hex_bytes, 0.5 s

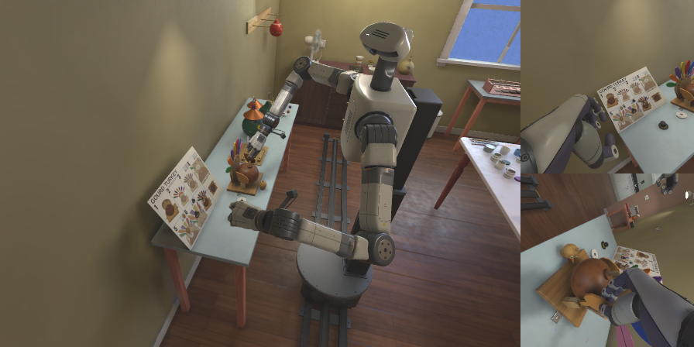R -20 880 1243, -49 87 6, -18 -3 -98, 0, tips 15 38 124, 24 54 125, 5 53 125, -10 43 56, -22 41 51. L -31 683 617, -15 88 44, 86 34 -38, 13, tips 17 -27 106, 18 -66 108, 7 -44 74, -10 -41 66, -21 -39 60. Base. Camera 1708, 2 63 78, 100 -4 0

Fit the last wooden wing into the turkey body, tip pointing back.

85080188B800800800FFF800800800800800800800800800800800800800800800800800800800800800DDC800800800800800800800800800800800800800800800800800800
